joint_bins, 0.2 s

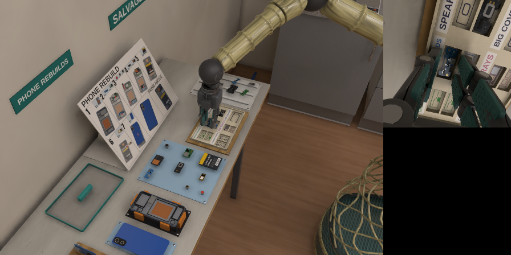R joints 114 9 53 74 -56 -69 -28, 869 52 881, 0 0 -100, -98 21 0, 27. Torso joints 522. Base. Camera 720 1119 1904, 14 -70 -70, -98 -20 0

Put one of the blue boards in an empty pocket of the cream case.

128 128 128 128 128 128 128 75 128 128 128 128
